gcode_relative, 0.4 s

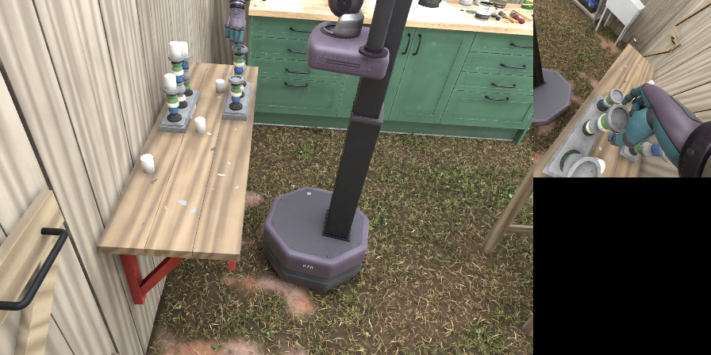R 448 -63 1055, 1 0 -100, -25 97 -1, 43, tips 15 7 124, 15 86 125, 7 44 74, -10 40 66, -21 39 60. Base. Camera -2 1367 1625, 16 -75 -64, -97 -25 6

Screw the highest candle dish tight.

G91 G1 X-1.0 Y0.1 Z-0.7 A0.0 B0.2 C15.9 S36.0
M100 (thumb) 0.0 4.8 0.0
M100 (index) 0.0 -5.2 0.0
